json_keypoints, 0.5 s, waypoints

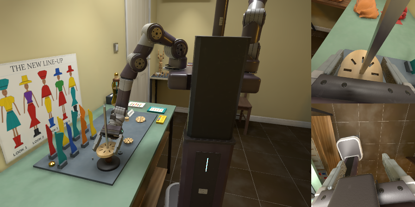R 303 -279 350, 0 0 -100, 0 -100 0, 94. L -292 490 110, -85 12 -52, 14 99 0, 94. Base. Camera -1003 197 621, 93 8 -35, 10 -99 2
{"right": {"points": [302.8, -279.0, 470.4, 302.7, -222.0, 350.4, 302.8, -336.0, 350.4]}, "left": {"points": [-190.8, 475.6, 171.9, -284.7, 546.0, 109.6, -300.3, 433.1, 109.8]}, "base": [0.0, 0.0, 0.000]}

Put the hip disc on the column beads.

{"right": {"points": [302.9, -279.0, 470.4, 302.7, -222.0, 350.4, 302.7, -336.0, 350.4]}, "left": {"points": [-169.8, 476.7, 191.1, -266.1, 542.0, 126.8, -276.0, 428.4, 127.5]}, "base": [0.0, 0.1, 0.000]}
